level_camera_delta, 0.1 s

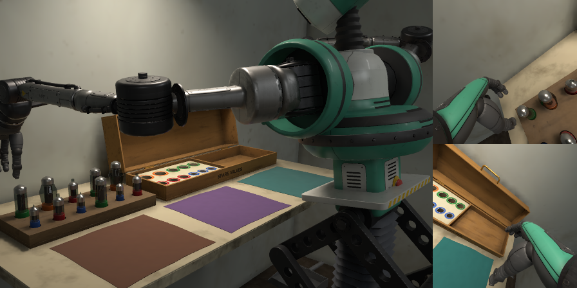R 215 170 1490, 0 100 0, -73 0 68, 96, tips 15 -12 123, 21 106 124, 4 106 125, -13 107 122, -28 104 102. L -482 282 961, -1 100 -1, 77 0 -64, 55, tips 15 -12 124, 24 -82 126, 6 -82 125, -10 -40 66, -22 -40 60. Base. Camera 1209, 0 21 98, 100 -2 0

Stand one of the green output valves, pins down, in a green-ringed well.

R500500500 L509513502500500500501t500500500i500500500m500501500r500500500l500500500 B500500500
